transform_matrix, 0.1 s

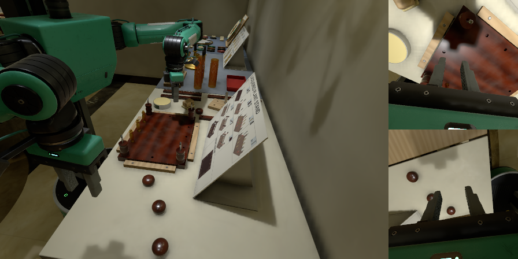R 567 -456 188, 0 0 -100, -99 -17 0, 43. L 498 79 128, 0 0 -100, 62 -79 0, 28. Base. Camera 844 -609 514, -28 76 -58, 93 37 5
right matrix: 0.168 -0.986 0.003 0.567 -0.986 -0.168 0.002 -0.456 -0.001 -0.003 -1.000 0.188; gripper: 0.043
left matrix: 0.788 0.616 0.001 0.498 0.616 -0.788 0.003 0.079 0.002 -0.002 -1.000 0.128; gripper: 0.028
base: 0.000 0.000 0.000

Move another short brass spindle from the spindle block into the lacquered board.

left matrix: 0.788 0.616 0.004 0.537 0.616 -0.788 0.005 0.112 0.006 -0.001 -1.000 0.129
